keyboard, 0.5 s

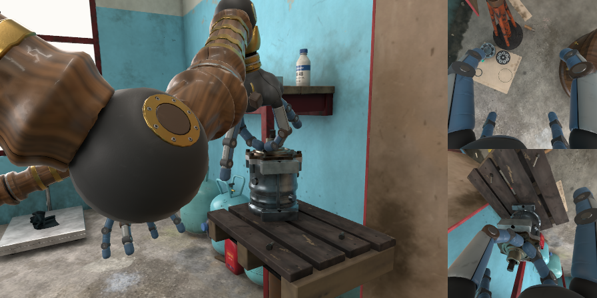R 92 104 647, 23 95 23, -67 -2 75, 3, tips 0 -10 163, 131 0 169, 1 13 163, -131 0 169. L -238 369 758, 29 91 -28, -3 -28 -96, 195, tips 0 110 179, 110 0 179, 0 -110 179, -110 0 179. Camera 820, 0 15 99, 100 3 0

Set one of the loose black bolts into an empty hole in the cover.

R> d1 w4 x3 index -5 0 3 middle -2 -3 -3 ring 5 0 3
